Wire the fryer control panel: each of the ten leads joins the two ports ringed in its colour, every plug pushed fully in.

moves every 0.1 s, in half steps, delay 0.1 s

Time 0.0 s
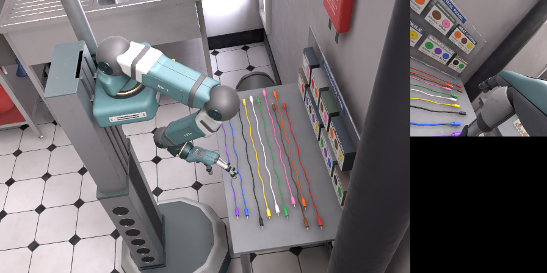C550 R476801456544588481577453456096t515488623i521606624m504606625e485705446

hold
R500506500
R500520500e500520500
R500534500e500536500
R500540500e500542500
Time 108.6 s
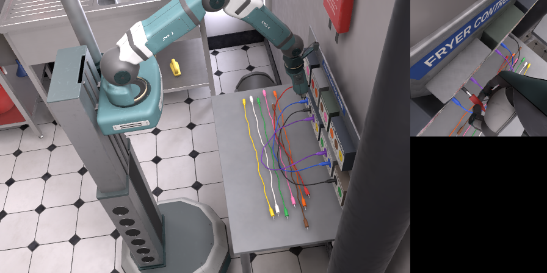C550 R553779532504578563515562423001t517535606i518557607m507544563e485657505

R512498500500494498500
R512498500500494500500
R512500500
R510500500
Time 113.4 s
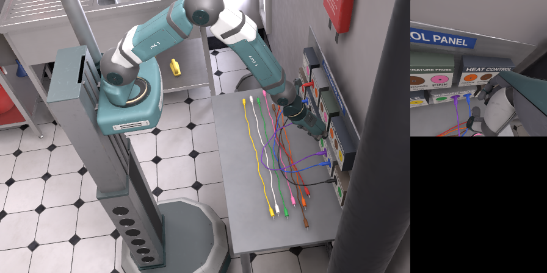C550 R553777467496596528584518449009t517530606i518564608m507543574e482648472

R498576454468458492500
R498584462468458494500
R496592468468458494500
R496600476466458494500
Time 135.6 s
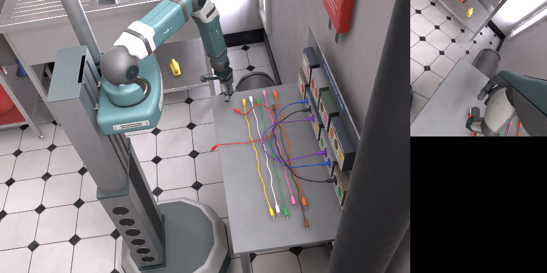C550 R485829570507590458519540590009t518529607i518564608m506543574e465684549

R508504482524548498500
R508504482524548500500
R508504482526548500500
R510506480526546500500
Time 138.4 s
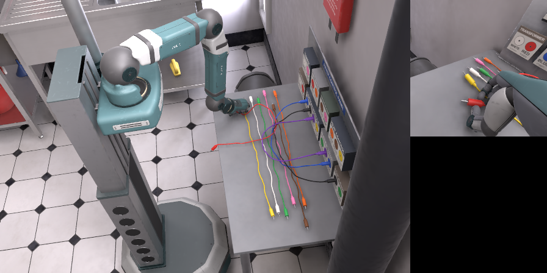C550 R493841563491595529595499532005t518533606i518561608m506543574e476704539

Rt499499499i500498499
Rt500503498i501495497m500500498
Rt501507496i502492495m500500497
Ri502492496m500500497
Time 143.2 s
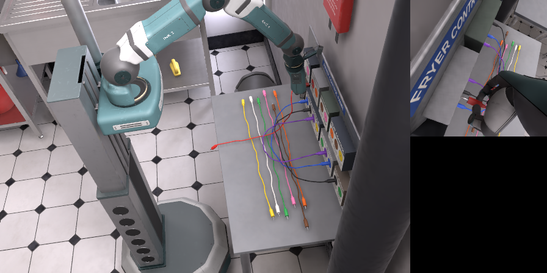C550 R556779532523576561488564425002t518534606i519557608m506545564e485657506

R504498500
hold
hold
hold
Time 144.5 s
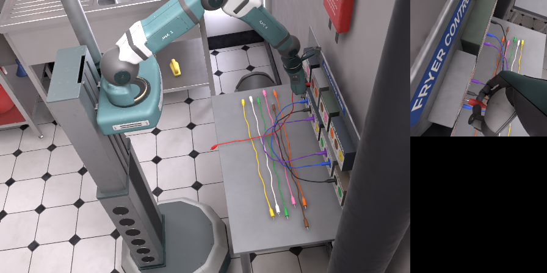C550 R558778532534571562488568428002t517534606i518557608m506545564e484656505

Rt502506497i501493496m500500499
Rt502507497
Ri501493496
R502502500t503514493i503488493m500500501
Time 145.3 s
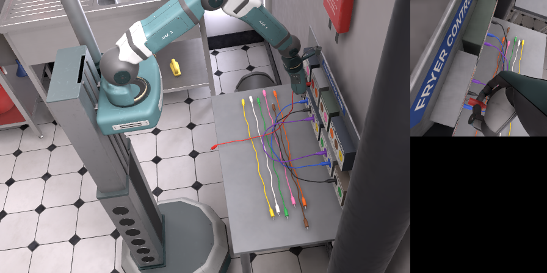C550 R559778533534571562488568428001t517535606i519556607m506545564e484656506

R516498500
R520498500
R524498502
R524498502
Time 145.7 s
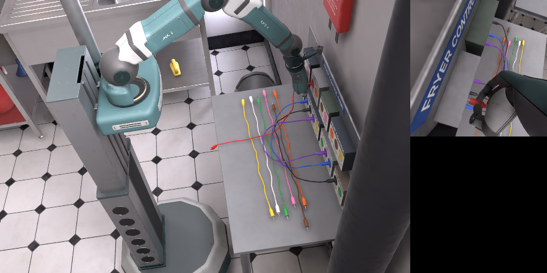C550 R560778533534571561488568428000t516536606i518557608m506545563e485658506

hold
R518496502
R512496502500500500500
hold
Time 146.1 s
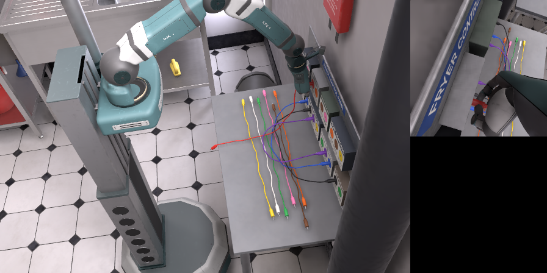C550 R561778533534571561487568428000t514537606i518557608m506545563e485658506

Rt505516490i504483489
R508496500t501503499i501496499
R504498500t500498500i500501500
R502500500t500496501i499503500
R498502502t501493501i499506499m500499502
Rt502493501i499506499m500499506
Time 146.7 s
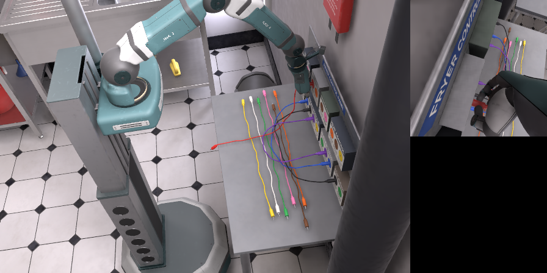C550 R562778532535571561488568428003t514534606i518559609m506545563e485658505

R490494494t503497500m500498507
R470478478i500501500m500499507
R454466466498494498500t502501500i500499500m500500505
R450466464496478494500t501501500m500501504
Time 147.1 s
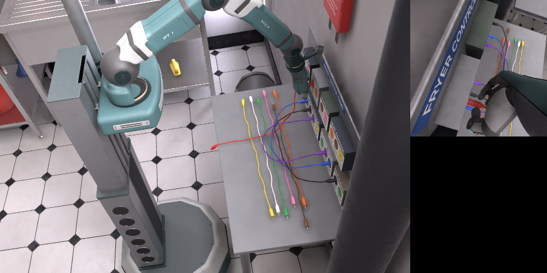C550 R557775530534571561488568428010t517529607i517565608m506543571e482651503

R454472468492464490500
R466482474490454488500
R474488480488448486500
R476490484486448486500
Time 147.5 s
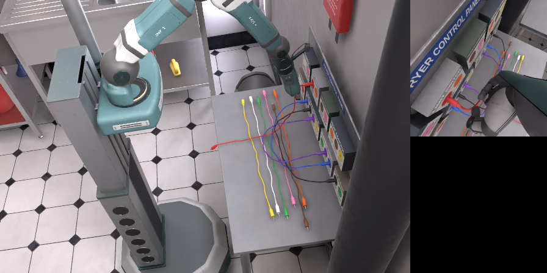C550 R549770524524572565510564424009t517530607i518564608m506544574e478644500

R474490484486450486500
R474492484484448484500
R472496486482448484500
R470500486482450486500
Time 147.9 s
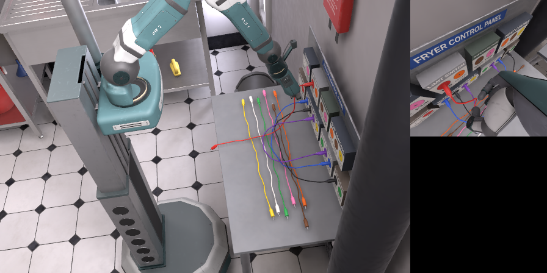C550 R542768520507578562547553429009t517530607i518564608m506544574e475640497

R470504488482452486500
R468508490480450486500
R466510492480450486500
R464514492478452484500
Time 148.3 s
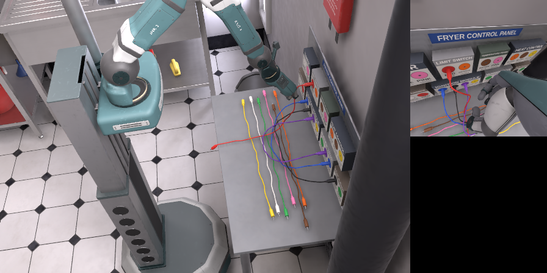C550 R535769517494586551576537446009t517530607i518564608m506544574e473637496

R462518492478452484500
R458522494478452486500
R458524498476452486500
R456528498476452484500
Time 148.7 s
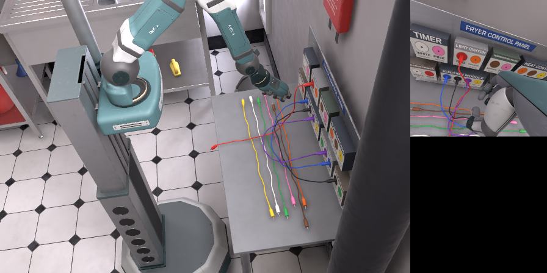C550 R526774515489594532594520473009t517530607i518564608m506544574e473637496

R454532498476454484500
R452536500476454486500
R452540502474454484500
R450544502474452484500
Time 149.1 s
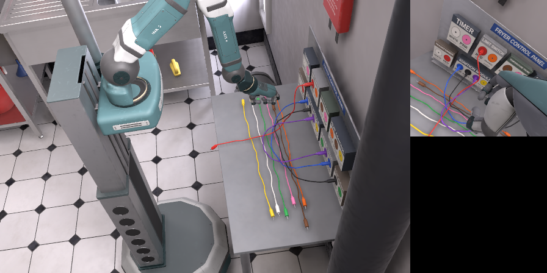C550 R515782513494600508599505511009t517530607i518564608m506544574e477642500

R448548504474454484500
R446550504476454484500
R444554506474454484500
R440558506476454484500
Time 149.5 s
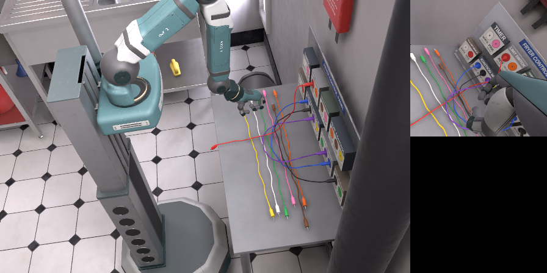C550 R506791513506599491591499540009t517530607i518564608m506544574e481650504

R440560508476454482500
R440564508476454482500
R438566508476454482500
R436568510476454482500
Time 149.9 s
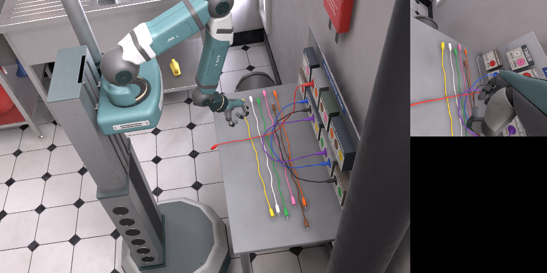C550 R494804514524594477572499570009t517530607i518564608m506544574e487669512

R436570512478454480500
R436572510478454480500
R436570510478454480500
R438568510480454480500
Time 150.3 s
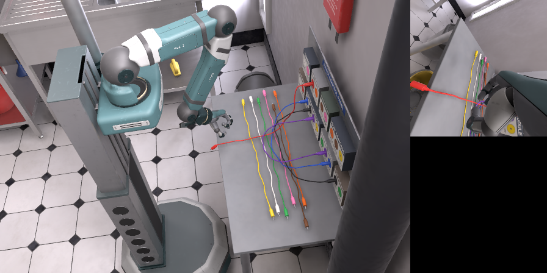C550 R479821516549583473540506592009t517530607i518564608m506544574e485701526

R442564510482456480500
R452552508486464484500
R466536506490474488500
hold
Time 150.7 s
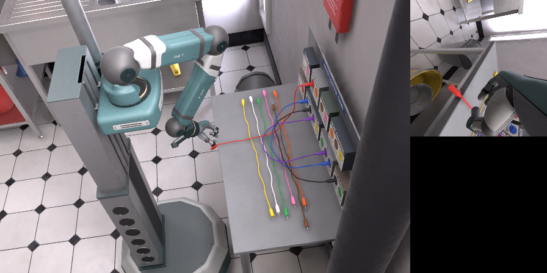C550 R470832518566573480515514598009t517530607i518564608m506544574e479717531

R496504502
R500500500
hold
R500506500500498500500t500501499i500499499
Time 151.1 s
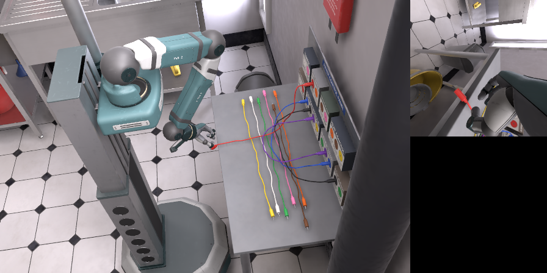C550 R468834518569570482510515598009t517530607i518564608m506544574e477721533

R498522502498494496500t501503499i501497499m500500498
R496534502498492494500t501500500i500499500m500500501
R496536502498492494500t500499501m500500501
R498532502498494494500
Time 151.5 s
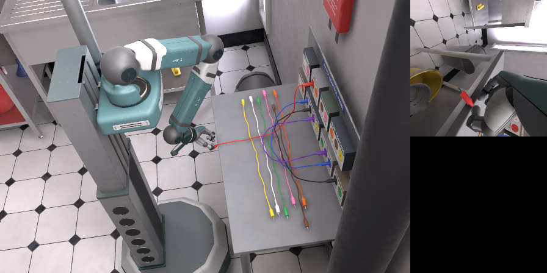C550 R467839519572568484506517598007t518531606i518563607m506544574e475725532

R500524500
R502520500
R504518502
R506514502
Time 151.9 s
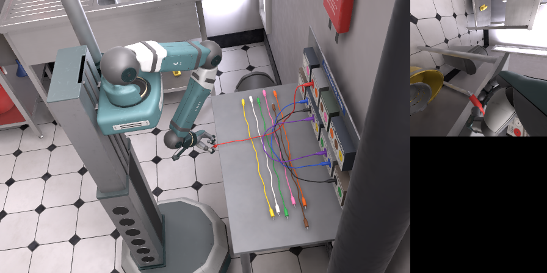C550 R468845519573566485505517598008t518530607i518563608m506544574e473731531

R502506500500502500500
hold
hold
R500500500500500500500t500505499i501495500
hold
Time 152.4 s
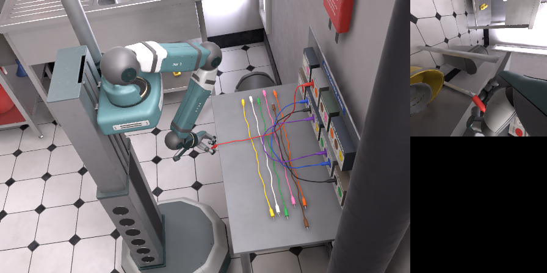C550 R468846519573566485505517598008t518530607i518563608m506544574e473732531

Ri501495500
Rt500498500i500499500
Rt500501498i500497498m500500499
Rt501505497i501495496m500500497
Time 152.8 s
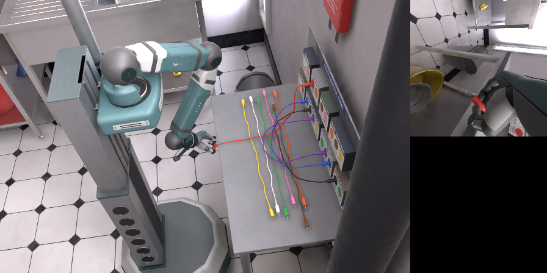C550 R468846519573566485505517598003t518533607i519559608m506544574e473732531

Rt501507497i501494497
Rm500500497
Rt501507498i501494498m500500497
Ri501493497m500500497
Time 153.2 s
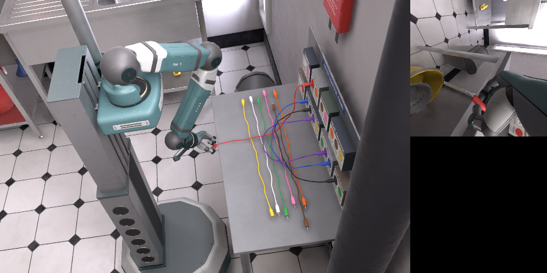C550 R468846519573566485505517598001t518534605i519558607m506544571e473732531

Rm500500497
R498492500t501507497m500500497
R496470500
R496454504502500502500m500500497
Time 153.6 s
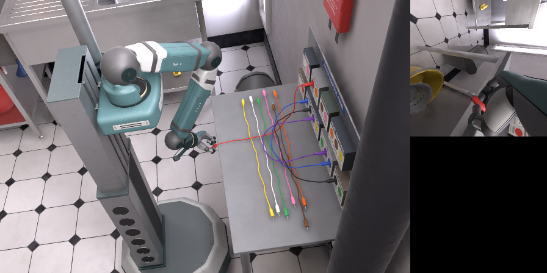C550 R468845519573566485505517598001t518535606i519557607m506544567e473731531

R500450516510508510500
R508460528518516518500
R514478536522522524500m500501498
R518490542526528526500
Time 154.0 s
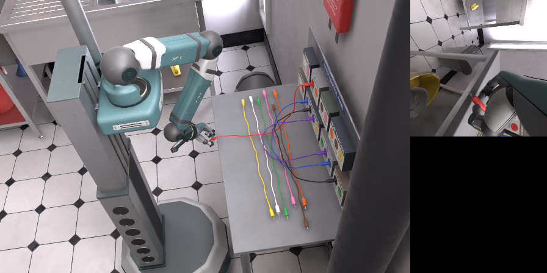C550 R468836522567573486510510599001t518535606i519557607m507544564e474721535

R520494546528530528500
R518494546526530528500
R518496546526530528500
R518496546526532528500
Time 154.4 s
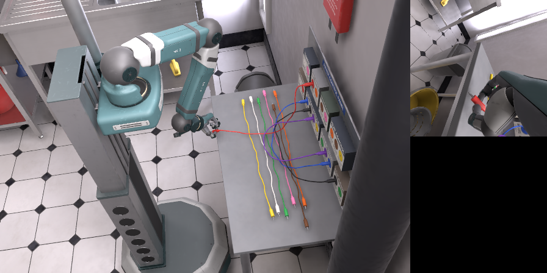C550 R471835532548587489531495595002t518535606i519557607m507545563e475712538

R518494544526532528500
R518494544524532528500
R516496546524532530500
R516496546524532528500
